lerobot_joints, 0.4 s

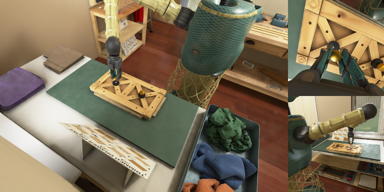R joints 123 53 45 115 -79 -66 -149, 667 -293 125, 0 2 -100, -35 94 1, 29. Torso joints 613. Base. Camera 1118 338 825, -50 -41 -76, -69 72 7
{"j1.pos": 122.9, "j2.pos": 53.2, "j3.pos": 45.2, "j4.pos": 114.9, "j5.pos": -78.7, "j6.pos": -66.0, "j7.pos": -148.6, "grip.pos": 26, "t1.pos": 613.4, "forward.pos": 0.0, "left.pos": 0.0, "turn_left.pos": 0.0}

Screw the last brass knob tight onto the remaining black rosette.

{"j1.pos": 121.2, "j2.pos": 54.0, "j3.pos": 44.8, "j4.pos": 114.7, "j5.pos": -81.1, "j6.pos": -65.1, "j7.pos": -151.6, "grip.pos": 0, "t1.pos": 613.7, "forward.pos": 0.0, "left.pos": 0.0, "turn_left.pos": 0.0}
